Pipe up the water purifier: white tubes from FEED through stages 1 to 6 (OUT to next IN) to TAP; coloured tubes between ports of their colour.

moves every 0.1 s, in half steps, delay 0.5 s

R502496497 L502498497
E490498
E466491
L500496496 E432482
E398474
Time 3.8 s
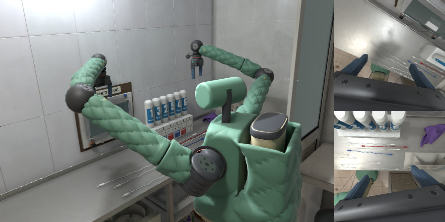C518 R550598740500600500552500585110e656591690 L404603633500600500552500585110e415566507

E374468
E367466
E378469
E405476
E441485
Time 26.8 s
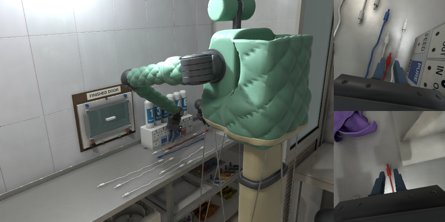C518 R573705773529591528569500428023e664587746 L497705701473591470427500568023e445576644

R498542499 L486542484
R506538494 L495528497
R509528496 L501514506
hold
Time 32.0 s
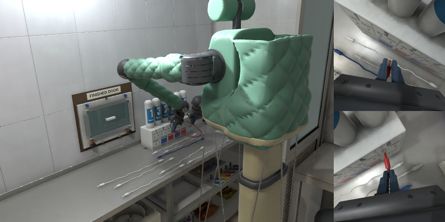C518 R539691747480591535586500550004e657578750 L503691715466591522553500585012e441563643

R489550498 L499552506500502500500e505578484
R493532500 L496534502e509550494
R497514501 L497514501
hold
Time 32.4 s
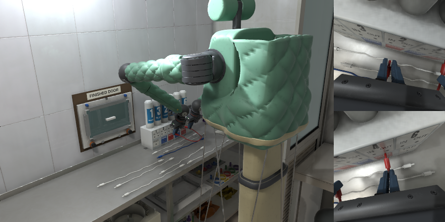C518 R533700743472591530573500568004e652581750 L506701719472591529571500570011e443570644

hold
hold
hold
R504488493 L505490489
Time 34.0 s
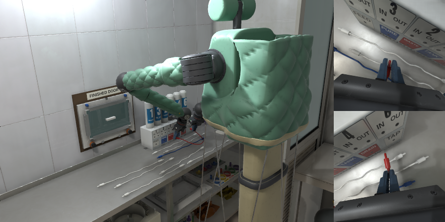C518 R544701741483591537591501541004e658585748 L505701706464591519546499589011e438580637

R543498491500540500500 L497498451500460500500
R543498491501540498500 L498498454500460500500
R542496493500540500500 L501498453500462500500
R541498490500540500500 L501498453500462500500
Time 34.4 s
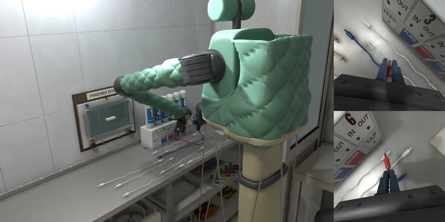C518 R553700741494591540599500513004e662587746 L504700697460591509520499598012e435584633

R540498492500540500500 L501498453500462500500
R539500491500540500500 L501502456500462500500
R540504492500540500500e502506497 L502504459500462500500
R539510494501540498500 L503512462500462500500
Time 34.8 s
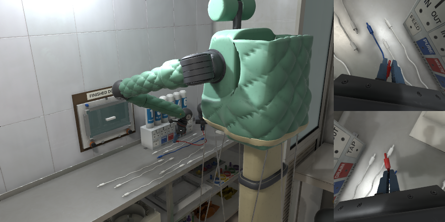C518 R562700740506591540599500485004e666589744 L503700688460591497492499600012e433590628

R535516496501540498500 L502520463500462500500e502532482
R534526498500540500500 L503528469500462500500
R532534498500538500500 L503534473498464499500
R527544498500530500500 L501544475500470500500
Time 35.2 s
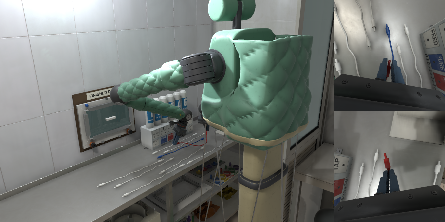C518 R570701739517591537590501457004e669591743 L504701679462591486465499594012e431595622

R520548498500520500500 L500548481500478500500
R512544500500512500500 L499544487
R506532499 L497534493501496498500
R500514500 L498516496
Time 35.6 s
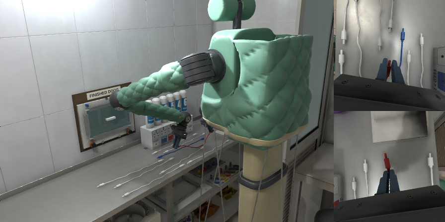C518 R578707739527591530574500433004e670594741 L504707673467591476441500580012e431602618

R499504497 L499506497
hold
hold
hold
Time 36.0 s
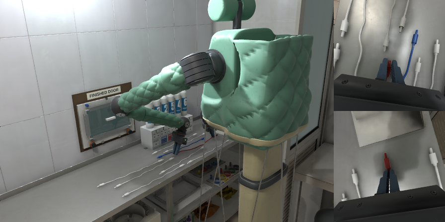C518 R580716739530591527567500426004e669598740 L504716670470591473433500574012e433609615

R501498498500500500528 L499496497500500500520
hold
hold
hold
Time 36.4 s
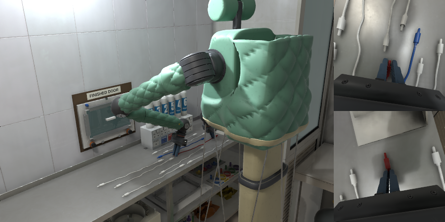C518 R580717739530591527567500426004e669598740 L504717670470592473433500574012e433609615

hold
R503496499 L503498502
R507496504 L508498505
R514496511 L515498510
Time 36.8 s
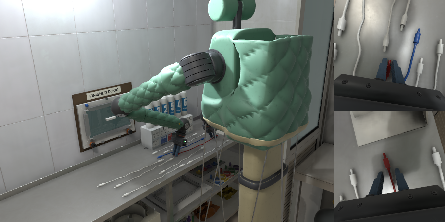C518 R580717739530591527567500426032e669598740 L504717670470591473433500574032e433609615

R519496514 L519496514
R518498513 L518498513
R512502507 L512502507
R506502501 L503504502
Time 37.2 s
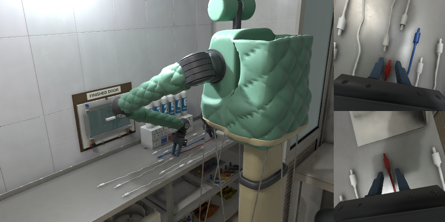C518 R581717740530591527567500426032e670598740 L505717671470591473433500574032e433609615

hold
hold
R501500498500500500468 L500502500500500500468
hold
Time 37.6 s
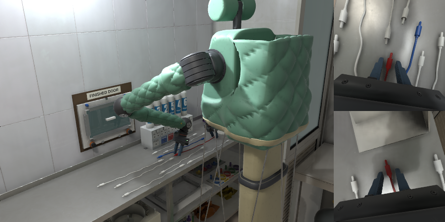C518 R584717743530591527567500426032e672597739 L508717674470591473433500574032e436610618

hold
hold
hold
hold
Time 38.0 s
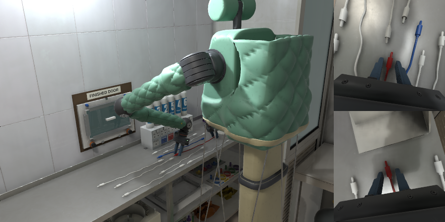C518 R584717743530591527567500426032e672597739 L508717674470591472433500574032e436611619

R500496500 L500498496
R498486499 L501488498
R498468496500498500500 L501470498501502498500
R490442494500492500500 L501444503502508501500
R482422491500482500500 L500424507502516501500
R474416493501472498500e499464513 L499418513500526500500
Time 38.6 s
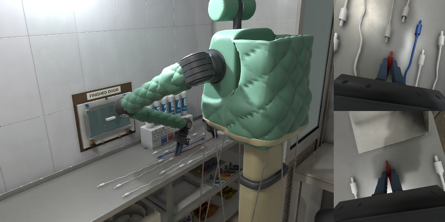C518 R585717743530591527567500426012e672597739 L508717674470591472433500574012e437611619

R468420494501466498500e496464514 L496420518500534500500
R462428497500462500500 L492428524500536500500
R459438498500460500500 L492438528500536500500
R457454501500462500500 L491454530499536502500
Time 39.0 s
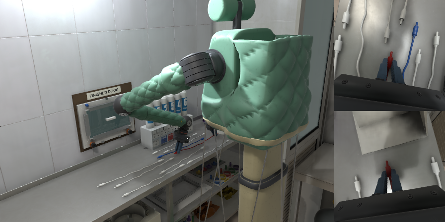C518 R583710743529591528570500428012e675592740 L508710675469591474436499577012e434605620

R454468502500462500500 L493468531499538502500
R453482504500462500500 L490482534500538500500
R451490503502462501500 L489492536500536500500
R451496503502462501500 L490496539500536500500
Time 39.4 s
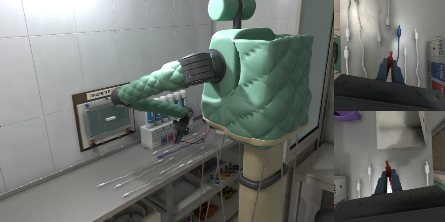C518 R577694742521591535585500448012e675585742 L507694680464592482455499589012e431592624

R451498503500462500500 L490498539501536498500
R451496503500460500500 L492496540501536498500
R451496503500460500500e471492513 L493496538502536501500
R452496501500462500500 L495496539502538501500
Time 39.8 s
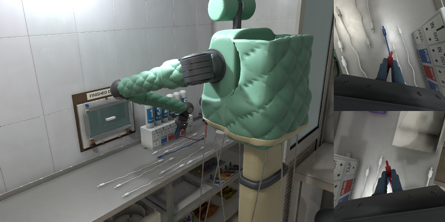C518 R567689743511591539596500474012e672584744 L505689687460591492481500598012e432585629

R452496501500462500500 L495498539500538500500
R452498501500462500500 L496498540501536498500
R452500501500462500500 L499498539501536498500
R453504499499462502500 L501502540500538500500
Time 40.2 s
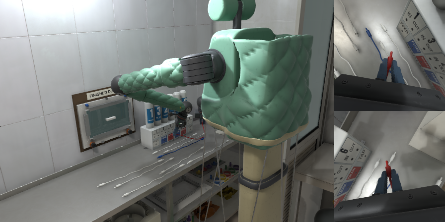C518 R557689744500591541600500502012e667583746 L503689696460591503507500600012e433580632

R455508496499460502500 L503510540500538500500
R461516495500462500500 L507518538502536501500
R462522493500462500500 L512522538502536501500
R463534491500462500500e460506508 L512534538500536500500
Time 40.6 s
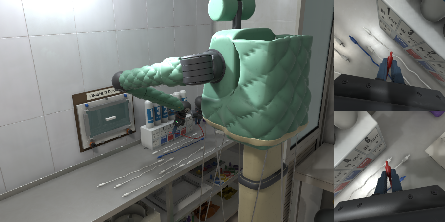C518 R547689745489591539596499528012e663582748 L503689704462591514533500594012e434575634

R465542495502466501500e455510507 L512544533501532498500
R472556496502478501500 L506556525501520498500
R482562498500490500500 L499562513500508500500
R491552499 L497550508
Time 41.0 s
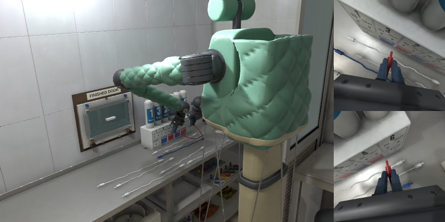C518 R538692745478591534584500554012e658582749 L504692713466591523557500582012e437574638

R496532500 L501532503
R499514497 L500514500
hold
hold
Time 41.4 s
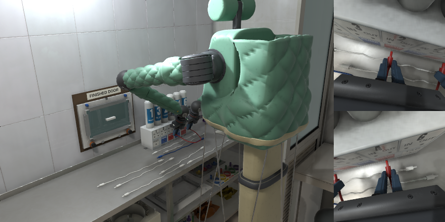C518 R531703745472591530572500570012e651586749 L505703720471591529571500570012e441580640

hold
hold
hold
hold
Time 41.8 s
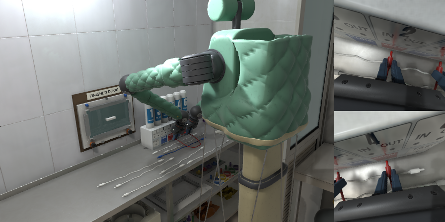C518 R530709745471591529571500570012e649588749 L505709721471591529571500570012e443583640

L499496497
hold
R498496499 L496496500
R491498506 L490498505
R485498512 L484498511
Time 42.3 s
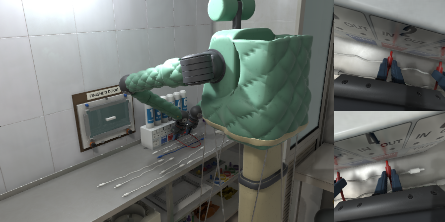C518 R530709745471591529571500570012e649588749 L505709721471591529571500570012e443583640

R481498516 L482498514
R481496519 L481496516502502501500
R480492521503500502500 L475494517503500502500
R481492519 L476494516505500503500
R484492518506502506500 L481494512
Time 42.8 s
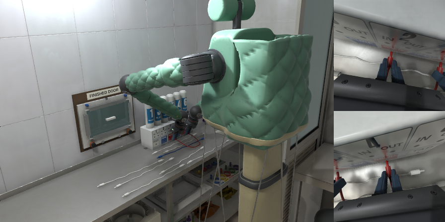C518 R529709747471591529571500570012e648588749 L503709723471591529571500570012e442583640

hold
hold
R482492522 L479492515506498506500
R477492526507500504500 L472492518
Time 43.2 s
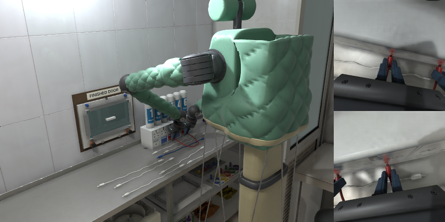C518 R527710748472592528571500570012e646588749 L501709725473592529572499569012e442583640

R475490529507500507500 L468492520506498509500
R477492526507502507500 L466490524508498510500
R479492527 L468490520
L472490518
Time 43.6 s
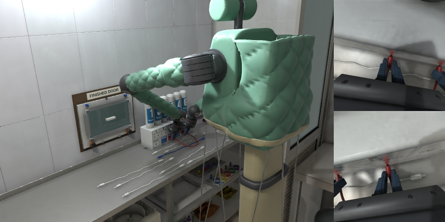C518 R527709749472592528571500570012e645589749 L501709725473592529572499569012e442583640

R488494516507500504500 L478492512506498506500
R495496508505500503500 L484492507504498505500
R500498500502500501500 L490494501502498504500
R503498495 L496494495501498503500
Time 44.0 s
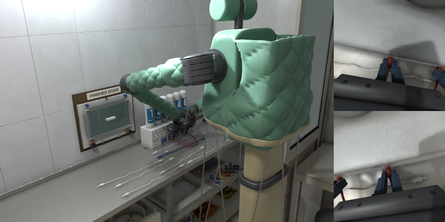C518 R526709750471591529571500570012e644589749 L501709726472591530572499569012e442583640

R504498493501500498500 L496494495
L496494495
R504498493500500500500
hold
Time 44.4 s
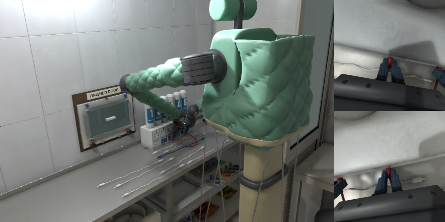C518 R526709750471591529571500570012e645589750 L501709726473591530572499569012e442583640

R504498493
R504498493498500499512 L496494495501498503512
hold
hold
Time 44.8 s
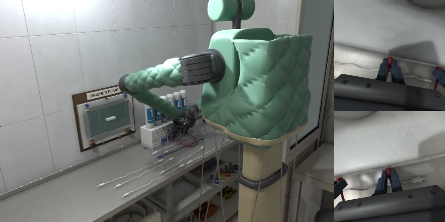C518 R526709750471591530571500570012e646589750 L501709726472591530572499569012e442582640

L500496496
L502496497
R502486497e488492504 L502486497e506494506
R506472494501502498500 L503472492500498500500e501484506
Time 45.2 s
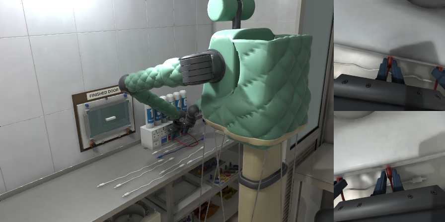C518 R526709750471591529571500570024e646589749 L500709726472591530572500569022e442582640

R511456493503508499500 L501458484500492500500
R519454488500516500500 L496454472500484500500
R522468490500528500500 L487468464500476500500
R524488496500536500500 L480488460500470500500
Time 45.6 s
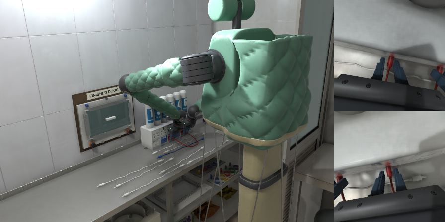C518 R527709749471591529571500570024e646588749 L500708725471591530572500570024e442582640

R525502497500538500500 L474500455500464500500
R527502498500540500500 L475504454500464500500
R529502492500540500500 L476502452500464500500
R529502487501540498500 L478502448500464500500
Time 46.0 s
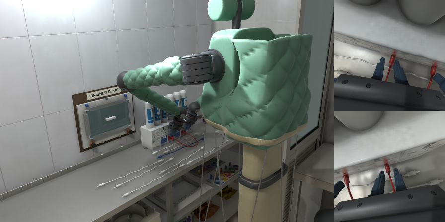C518 R530701748475591533579500561024e650585750 L500701721468591527564500577024e439577638

R527500484501538498500 L482500446500464500500
R527500479500538500500 L479502442500464500500
R527498479500540500500 L479502442500464500500
R526500481500540500500e488516497 L480500445500464500500
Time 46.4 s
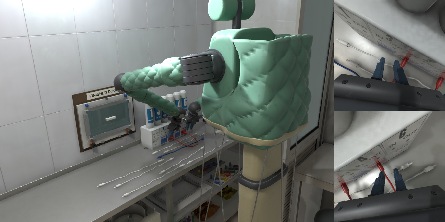C518 R536702748485591538593500536024e652589748 L494702712463591518543500591024e435581633

R526500481500538500500 L480500445500464500500
R529500480501540498500 L481500443500464500500
R529498480501540498500 L483500444500464500500
R527498479500538500500 L483498447500464500500
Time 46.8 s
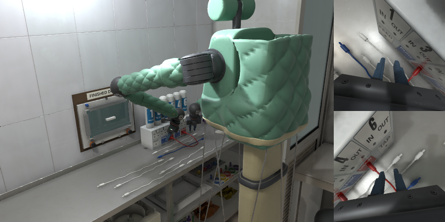C518 R541702745496591541600500509024e653593747 L490702701460591508518500598024e431584627

R527498479500538500500 L481498448500464500500
R526498481500540500500 L483500447498464499500
R526500481500540500500 L485502448498464499500
R525500483500540500500 L485500453500466500500
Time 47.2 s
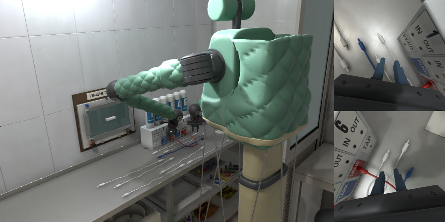C518 R547703741508591540598500481024e652596746 L487703690459591497492499600024e427588620

R526502485501538498500 L484502457500466500500e490514475
R524502489501538498500 L487504461500466500500
R522504490500536500500 L487504464500466500500
R520502491500532500500 L490504470500470500500
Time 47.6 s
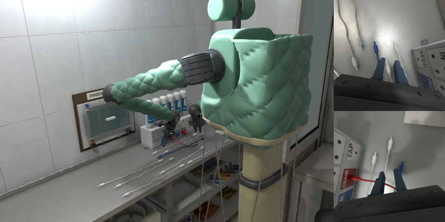C518 R552703738518591536589500454024e654599744 L483703680462591486467500594024e423591612

R516502493500524500500 L492502476500478500500
R508500495500514500500 L495500485500488500500
R504498498500506500500 L498498492500494500500
hold
